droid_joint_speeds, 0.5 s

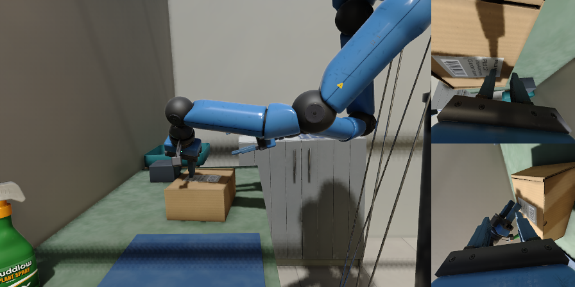R joints -39 -15 118 -55 -46 -26, 496 -46 183, 97 3 -24, -24 14 -96, 54. L joints -11 34 65 -148 86 90, 643 -10 108, 10 -55 -83, 97 -14 21, 33. Torso joints 677. Base. Camera 479 854 329, 8 -98 -16, -100 -7 -6

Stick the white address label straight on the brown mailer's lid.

[0.00, 0.00, -0.01, -0.02, 0.00, 0.03, 0.00, 0.00, 0.00, 0.00, 0.00, 0.00, 0.00, 0.65, 0.000, 0.000, 0.000, 0.000]
